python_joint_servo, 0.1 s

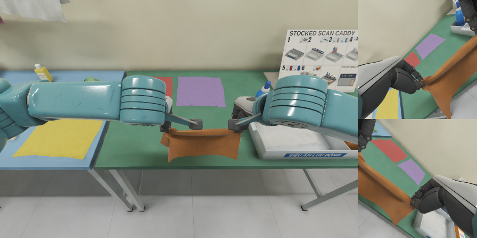R joints 68 47 -64 136 43 -100 75, 423 -165 208, 0 -1 -100, 100 -1 0, 0, tips 19 42 123, 22 53 126, 5 42 123. L joints 84 23 -83 124 45 -102 92, 425 38 207, 0 0 -100, -100 1 0, 0, tips 19 -43 123, 22 -56 126, 5 -42 122. Torso joints 343. Base. Head 0 49. Camera 134 1 577, 66 0 -75, 0 -100 0
right.servo_j([1.187, 0.816, -1.125, 2.376, 0.746, -1.745, 1.314])
right.gripper.move(0.000)
right.move_thumb(0.019, 0.042, 0.123)
right.move_index(0.022, 0.053, 0.126)
right.move_middle(0.005, 0.042, 0.123)
left.servo_j([1.460, 0.397, -1.443, 2.160, 0.780, -1.779, 1.612])
left.gripper.move(0.000)
left.move_thumb(0.019, -0.043, 0.123)
left.move_index(0.022, -0.056, 0.126)
left.move_middle(0.005, -0.042, 0.122)
torso.move(0.343)
base.move(0.000, 0.000, 0.000)
head.move(0.000, 0.851)

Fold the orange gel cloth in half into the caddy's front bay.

right.servo_j([1.185, 0.822, -1.123, 2.377, 0.747, -1.739, 1.311])
right.move_thumb(0.019, 0.069, 0.109)
right.move_index(0.019, 0.029, 0.115)
right.move_middle(0.005, 0.035, 0.119)
left.servo_j([1.460, 0.391, -1.444, 2.156, 0.780, -1.781, 1.612])
left.move_thumb(0.020, -0.070, 0.108)
left.move_index(0.019, -0.032, 0.114)
left.move_middle(0.005, -0.037, 0.119)
base.move(0.001, -0.048, 0.000)
head.move(-0.003, 0.851)
